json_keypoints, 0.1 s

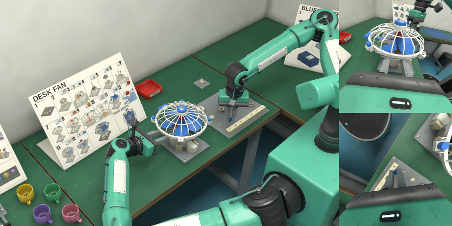R 485 -128 93, 0 1 -100, 72 69 0, 10. L 587 148 101, -2 -97 -25, -100 2 -1, 31. Base. Camera -218 899 1168, 54 -53 -65, -69 -72 1
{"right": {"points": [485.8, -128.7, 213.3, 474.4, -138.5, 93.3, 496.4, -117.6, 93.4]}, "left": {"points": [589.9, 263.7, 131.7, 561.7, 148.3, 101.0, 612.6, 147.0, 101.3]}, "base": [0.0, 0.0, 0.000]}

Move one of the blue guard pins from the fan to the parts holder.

{"right": {"points": [485.0, -138.1, 189.6, 477.4, -144.6, 69.6, 491.8, -130.8, 69.6]}, "left": {"points": [590.0, 263.2, 132.0, 576.8, 147.5, 100.9, 597.5, 147.0, 101.0]}, "base": [0.0, 0.1, 0.000]}
